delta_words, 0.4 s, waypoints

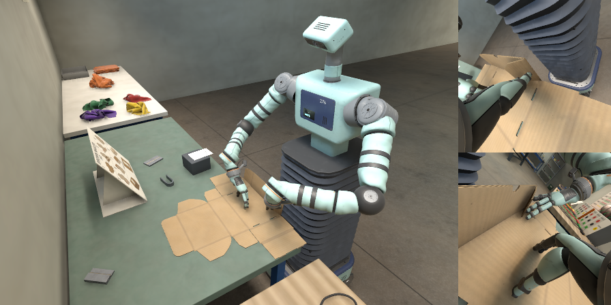R 27 782 929, 0 100 -1, 41 -1 -91, 75, tips 13 -4 105, 17 82 107, 3 87 104. L 147 772 779, 2 96 -28, 6 -28 -96, 25, tips 47 -87 62, 22 -120 82, 3 -129 86. Base. Camera 1576, -2 50 87, 100 4 0

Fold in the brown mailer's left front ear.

R down 7 away 2 tipaway 1 close 15t500504501i500500500m501498501 L right 1 up 2 near 11 ccw 3 open 1i501498498m500499500
